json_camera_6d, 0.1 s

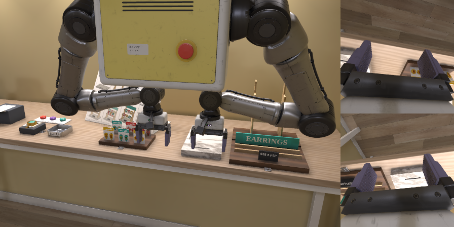R 134 111 986, 0 94 33, -97 -7 21, 94. L -61 96 1029, 0 94 33, -97 -8 21, 94. Base. Camera 508, 0 -95 -32
{"right": {"position": [0.134, 0.111, 0.986], "rotation": [-0.226, 0.320, -0.920, -0.974, -0.074, 0.213], "gripper": 0.094}, "left": {"position": [-0.061, 0.096, 1.029], "rotation": [-0.225, 0.319, -0.921, -0.974, -0.078, 0.211], "gripper": 0.094}, "base": [0.000, 0.000, 0.000]}

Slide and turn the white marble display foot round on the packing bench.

{"right": {"position": [0.143, 0.104, 1.007], "rotation": [-0.226, 0.321, -0.920, -0.974, -0.074, 0.214], "gripper": 0.094}, "left": {"position": [-0.047, 0.095, 1.044], "rotation": [-0.225, 0.319, -0.921, -0.974, -0.077, 0.212], "gripper": 0.094}, "base": [0.000, 0.000, 0.000]}
